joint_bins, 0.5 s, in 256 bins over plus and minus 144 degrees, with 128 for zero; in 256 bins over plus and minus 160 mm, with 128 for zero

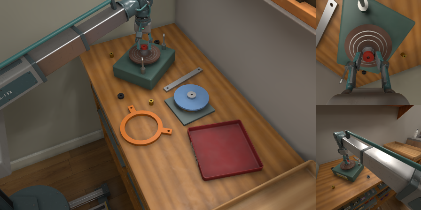R joints -15 99 172 172 0 -99 136, 816 207 142, 0 0 -100, -86 52 0, 39. Torso joints 614. Base. Camera 419 -774 916, 28 60 -75, 90 -44 -1

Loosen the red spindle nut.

128 128 128 128 128 128 146 0 128 128 128 128
